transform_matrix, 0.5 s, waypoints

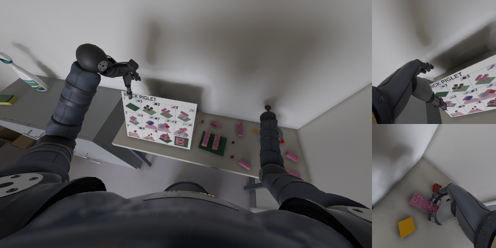R 508 -488 784, 0 0 -100, -17 -98 0, 30, tips 15 23 125, 24 68 125, 6 68 125, -10 40 66, -21 39 60. L 535 282 1110, 0 0 -100, -100 0 0, 96, tips 15 12 123, 21 -106 124, 4 -106 125, -13 -107 122, -28 -104 102. Base. Camera 118 6 1508, 52 5 -85, 9 -100 0
right matrix: 0.985 -0.175 0.000 0.508 -0.175 -0.985 -0.005 -0.488 0.001 0.005 -1.000 0.784; gripper: 0.030; thumb: 0.015 0.023 0.125; index: 0.024 0.068 0.125; middle: 0.006 0.068 0.125; ring: -0.010 0.040 0.066; little: -0.021 0.039 0.060
left matrix: 0.000 -1.000 0.000 0.535 -1.000 0.000 0.000 0.282 0.000 0.000 -1.000 1.110; gripper: 0.096; thumb: 0.015 0.012 0.123; index: 0.021 -0.106 0.124; middle: 0.004 -0.106 0.125; ring: -0.013 -0.107 0.122; little: -0.028 -0.104 0.102
base: 0.000 0.000 0.000

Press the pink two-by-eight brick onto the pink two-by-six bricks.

right matrix: 0.989 -0.148 -0.001 0.506 -0.148 -0.989 -0.004 -0.481 0.000 0.004 -1.000 0.807; gripper: 0.012; thumb: 0.016 0.042 0.120; index: 0.023 0.060 0.123; middle: 0.006 0.060 0.122; ring: -0.010 0.040 0.061; little: -0.020 0.039 0.056
